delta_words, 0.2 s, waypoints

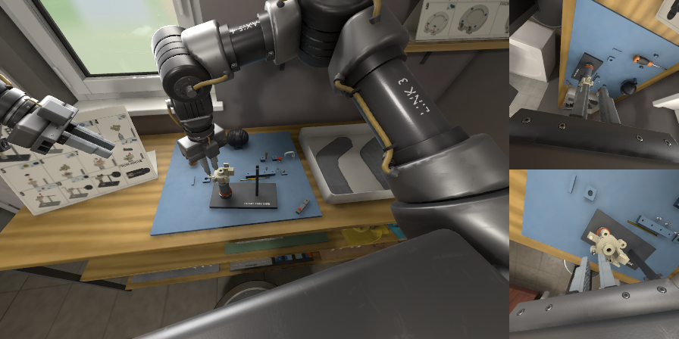R -129 379 329, 0 100 -1, 72 1 69, 16. L -349 272 295, 54 83 16, -28 0 96, 18. Base. Head -16 50. Camera 1400, 0 76 65, 100 0 0

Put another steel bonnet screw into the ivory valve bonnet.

R right 22 up 16 away 21 tipaway 0 L right 0 cw 1 B500500500 E503500
